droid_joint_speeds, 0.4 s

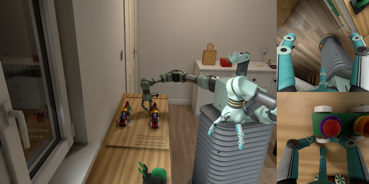R joints 80 68 -88 72 -122 107 107, 449 -545 813, -13 4 -99, 74 67 -7, 35, tips 0 -28 147, 24 15 147, -18 11 145. L joints 148 66 -117 105 -116 142 -48, 364 398 1131, 0 0 -100, 85 -52 0, 142, tips 0 82 147, 71 -41 147, -71 -41 147. Torso joints 295. Base. Camera 965 1107 1697, -23 -89 -39, -97 25 0

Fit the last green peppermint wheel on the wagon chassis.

[-0.01, 0.00, 0.00, 0.02, 0.00, -0.01, 0.02, 0.76, 0.000, -0.003, 0.000, 0.001, 0.003, 0.000, -0.003, 0.002, 0.002, 0.00, 0.00, 0.00, 0.00, 0.00, 0.00, 0.00, 0.00, 0.000, 0.000, 0.000, 0.000, 0.000, 0.000, 0.000, 0.000, 0.000, 0.000, 0.000, 0.000, 0.000]
